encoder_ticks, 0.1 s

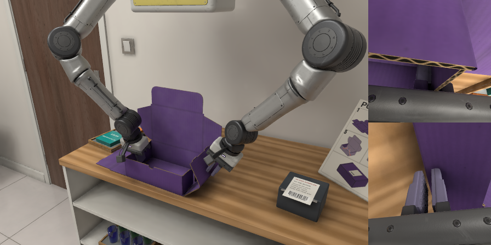R joints -45 42 -52 97 -4 -15 63, -127 -181 84, 1 49 -87, 2 87 49, 10. L joints -49 17 -43 83 -60 -38 86, -118 129 35, 28 -1 -96, 2 100 0, 3. Torso joints 729. Base. Camera -866 -491 581, 80 46 -38, 49 -87 -1
1540,2522,1452,3153,2001,1878,2765,10,1488,2237,1557,2997,1371,1617,3029,3,729,0,0,2048

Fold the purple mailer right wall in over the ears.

1500,2481,1483,3211,1922,1751,2784,42,1489,2235,1557,2996,1370,1616,3028,0,728,0,0,2048
